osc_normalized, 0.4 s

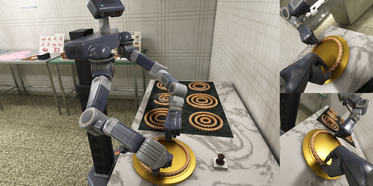R 387 -529 27, 0 0 -100, 15 99 0, 1, tips 15 37 124, 16 60 125, 7 45 64, -10 43 57, -21 41 52. L 418 -325 27, 0 0 -100, 15 99 0, 1, tips 15 -36 124, 16 -59 126, 7 -45 64, -10 -42 56, -22 -42 52. Base. Camera 458 -1044 617, -21 88 -43, 98 20 -5

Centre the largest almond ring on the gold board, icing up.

[-0.002, -0.001, 0.033, 0.000, 0.000, 0.000, 0.83, -0.004, -0.070, 0.012, -0.008, 0.079, 0.015, 0.000, 0.000, 0.000, 0.000, 0.000, 0.000, 0.000, 0.000, 0.000, -0.002, -0.001, 0.036, 0.000, 0.000, 0.000, 0.84, 0.000, 0.077, 0.013, -0.013, -0.084, 0.018, 0.000, 0.000, 0.000, 0.000, 0.000, 0.000, 0.000, 0.000, 0.000, 0.000, 0.000, 0.000]
